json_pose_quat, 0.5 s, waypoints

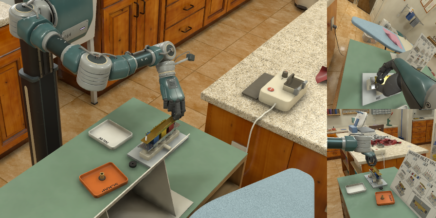R 539 73 958, 4 -2 -100, 84 -54 4, 21, tips 16 28 125, 25 63 125, 6 66 126, -10 43 56, -22 42 51. Base. Camera 1312 -1154 2045, -45 67 -59, 81 59 5
{"arm": {"position": [0.539, 0.073, 0.958], "rotation": [0.017, 0.877, 0.480, 0.011], "gripper": 0.021, "thumb": [0.016, 0.028, 0.125], "index": [0.025, 0.063, 0.125], "middle": [0.006, 0.066, 0.126], "ring": [-0.010, 0.043, 0.056], "little": [-0.022, 0.042, 0.051]}, "base": [0.000, 0.000, 0.000]}

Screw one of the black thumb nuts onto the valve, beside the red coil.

{"arm": {"position": [0.538, 0.072, 0.958], "rotation": [0.017, 0.877, 0.481, 0.010], "gripper": 0.033, "thumb": [0.015, 0.023, 0.124], "index": [0.024, 0.070, 0.126], "middle": [0.006, 0.070, 0.125], "ring": [-0.010, 0.041, 0.061], "little": [-0.022, 0.040, 0.056]}}
